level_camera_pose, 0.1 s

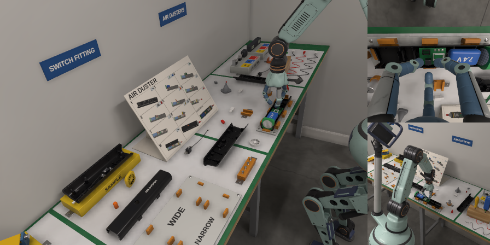R 337 633 1039, 1 100 -4, -89 -1 -45, 26, tips 0 -20 147, 17 10 146, -20 12 147. Base. Camera 1498, -7 55 83, 99 12 0
R584658510501600496411499455026t500500500i500500500m500500500 B500500500

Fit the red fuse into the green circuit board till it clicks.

R584653510501600496411499455025m502499500
